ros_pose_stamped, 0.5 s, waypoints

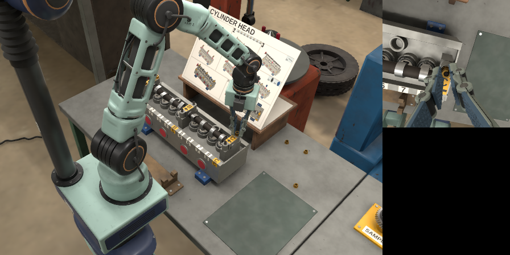R 451 -35 215, 0 0 -100, 51 -86 0, 13. Base. Camera -250 -600 1120, 46 53 -71, 75 -66 0
pose: {position: {x: 0.4513, y: -0.0345, z: 0.2155}, orientation: {x: 0.965, y: 0.262, z: 0.000, w: 0.001}}
gripper: {position: 0.0129}
base: {forward: 0.0000, left: 0.0000, turn_left: 0.000}

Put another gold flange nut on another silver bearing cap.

pose: {position: {x: 0.4519, y: -0.0353, z: 0.2137}, orientation: {x: 1.000, y: 0.014, z: 0.000, w: 0.001}}
gripper: {position: 0.0279}
base: {forward: 0.0004, left: 0.0000, turn_left: 0.000}
